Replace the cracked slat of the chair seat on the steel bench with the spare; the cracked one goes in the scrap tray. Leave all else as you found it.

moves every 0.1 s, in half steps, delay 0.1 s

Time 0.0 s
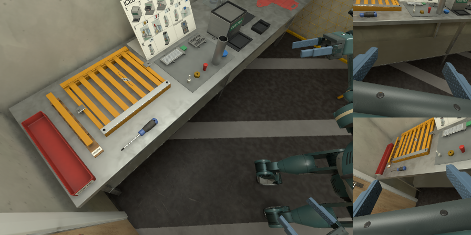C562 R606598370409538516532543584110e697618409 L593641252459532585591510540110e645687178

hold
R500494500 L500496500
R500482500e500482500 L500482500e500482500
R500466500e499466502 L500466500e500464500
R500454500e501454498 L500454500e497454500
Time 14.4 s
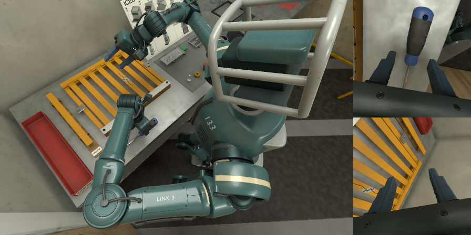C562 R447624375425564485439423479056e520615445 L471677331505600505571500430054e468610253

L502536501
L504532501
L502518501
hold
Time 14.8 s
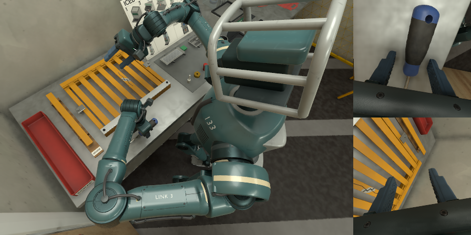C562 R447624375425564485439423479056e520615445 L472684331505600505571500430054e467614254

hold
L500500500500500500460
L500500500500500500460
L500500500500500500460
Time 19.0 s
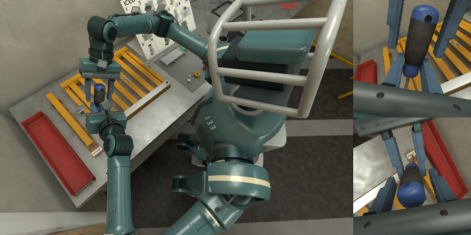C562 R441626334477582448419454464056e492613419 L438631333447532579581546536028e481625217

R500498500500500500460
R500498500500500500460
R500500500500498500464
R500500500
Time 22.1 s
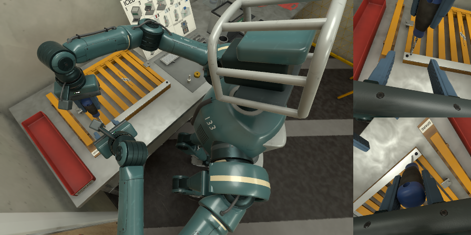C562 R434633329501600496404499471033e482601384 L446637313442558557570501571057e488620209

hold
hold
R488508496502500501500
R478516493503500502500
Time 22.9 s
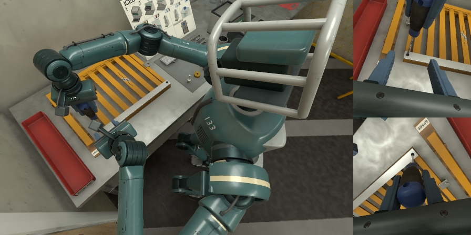C562 R431636329501600498404500471033e481602381 L446637313442559556570500572057e488620209

hold
hold
hold
R499502502
R500504503
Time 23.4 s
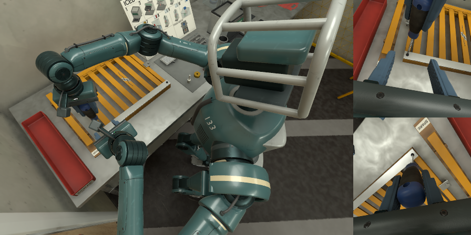C562 R431638329500600498404500471033e481603381 L446637313442559556570500572057e488620209

R502510501
R500514500500496500500
R500514500501480498500
R500516500501458498500e498502499
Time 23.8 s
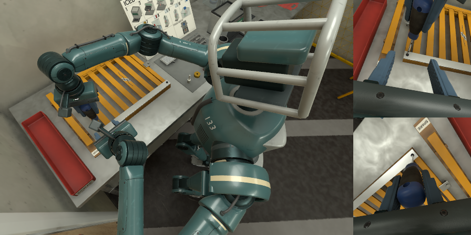C562 R431639329500600497405499470033e481604382 L447637313442559556570500572057e488620209

R500516500501430498500e500502500
R500516500501410498500
R500514500501402498500
R500514500501398498500
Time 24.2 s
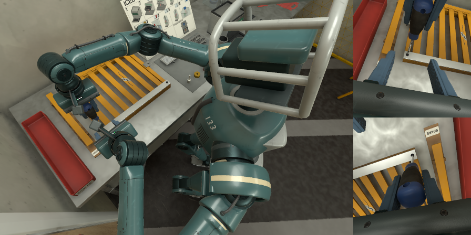C562 R431639329501600498429499429033e481604382 L447637313442559556570500572057e488620209

R499514502501398498500
R499514502502400497500e501504496
R499514502502400497500e501502496
R500514500501398498500e498506496
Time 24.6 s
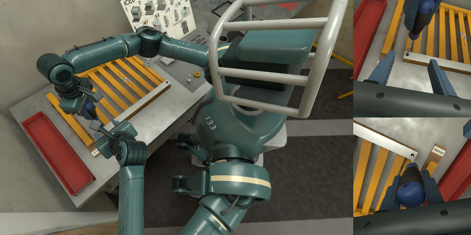C562 R431639329501600499497499400033e481604381 L447637313442559556570500572057e488620209

R502514501501398498500e497508498
R500514500501398498500e497508498
R499514502502398497500e498506496
R499514502502400497500
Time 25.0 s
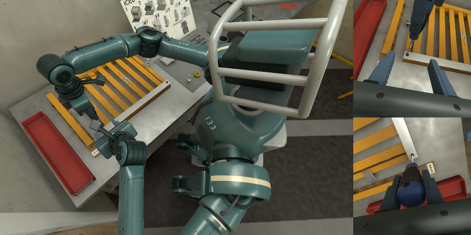C562 R431639329500600500567500426033e481605380 L447637313442559556570500572057e488620209

R499514502501400498500
R500514500501398498500
R500514500501398498500
R500514500503400500500e501502506
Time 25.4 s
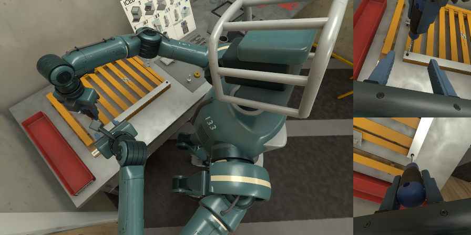C562 R431639329499600501600501492033e480605380 L447637313442559556570500572057e488620209

R499514502501400498500
R499514502501400498500
R499514502501400498500
R499514502501398498500
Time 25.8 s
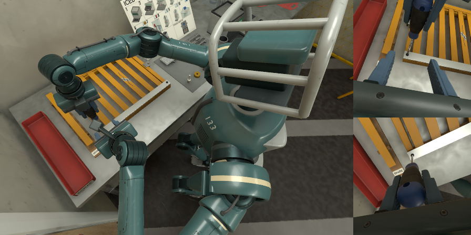C562 R431639329498600501578501562033e480606381 L447637313442559556570500572057e488620209

R497514500501398498500e499504502
R497514500501400498500e499502502
R498514499501400498500e499504502
R500514500501402498500
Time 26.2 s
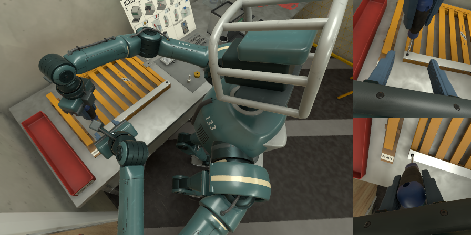C562 R431639329498600500514501599033e480606381 L447637313442559556570500572057e488620209

R500514500500420500500
R499514502500442500500
R497514500501468498500
hold
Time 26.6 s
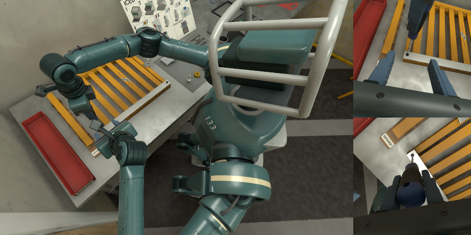C562 R431639329497600498456500590033e480606382 L447637313442559556570500572057e488620209

hold
hold
R499498502
R499484502500504500500
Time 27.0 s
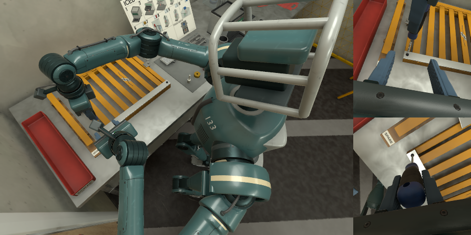C562 R431639328498600499452500588033e480606382 L447637313442559556570500572057e488620209

R502472504500522500500
R510470507500546500500e505476504
R518478516500574500500e509466522
R527486528502596501500e514464541 L500500500
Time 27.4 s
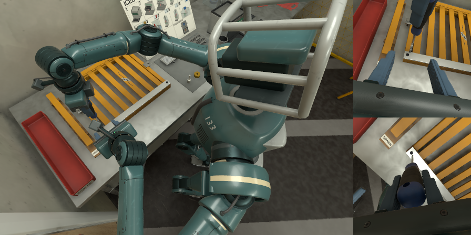C562 R432634330498600499475500597033e481604382 L446637313442559556570500572057e488620209

R538492539500606500500e518468559
R548498546500608500500e521478569
R552500550501608498500e523486568
R554500551501606498500e524490564
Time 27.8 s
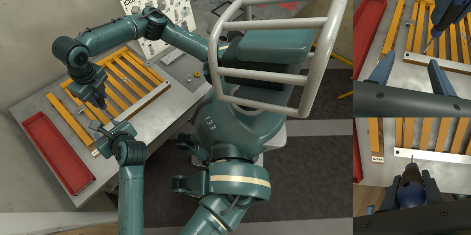C562 R441633339497600501552500585033e485597394 L446637313442559556570500572057e488620209

R552498550500606500500e529490565
R552498550500608500500e533488563
R552500550501608498500e536484558
R552500550501608498500
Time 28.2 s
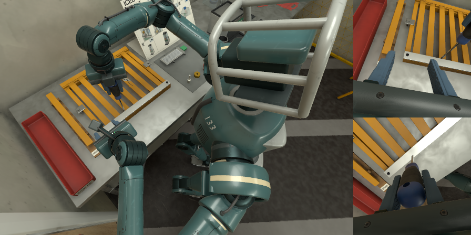C562 R452633350499600502598501521033e491594409 L446637313442559556570500572057e488620209

R552498550500608500500
R552498550500608500500e547486554
R552500550500608500500e551484552
R554500548501608498500e552488550
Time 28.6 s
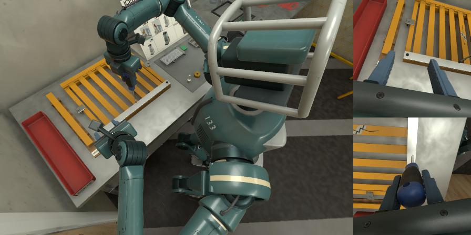C562 R464633361501600502582500443033e501592421 L446637313442559556570500572057e488620209

R554498548501608498500e556492548
R552498550500608500500e560494546
R551500549500606500500e563498546
R551500549501606498500e563502543
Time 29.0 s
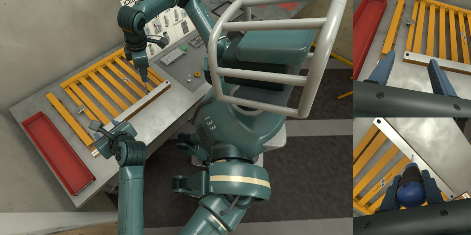C562 R476633372502600500515500401033e513590432 L446637313442559556570500572057e488620209

R551498549501608498500e565506540
R551498549500608500500e566510538
R548500546502606501500e563514533
R542500540503602500500e555516527
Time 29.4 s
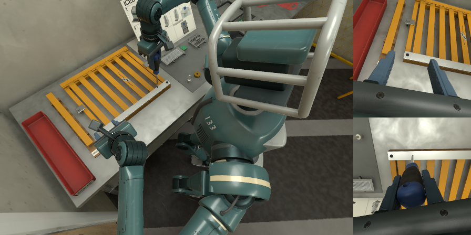C562 R487633383501600498438499421033e528591442 L446637313442559556570500572057e488620209

R531500529501584498500e541514519
R520498520500562500500
R510498510500532500500
R503500502500510500500
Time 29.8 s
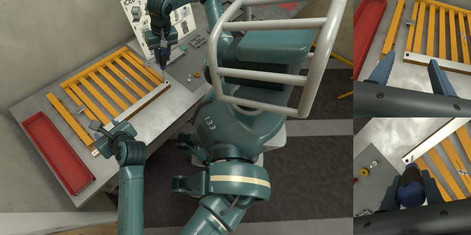C562 R493633389500600498406500467033e538594447 L446637313442559556570500572057e488620209

hold
hold
R513506525
R523514545
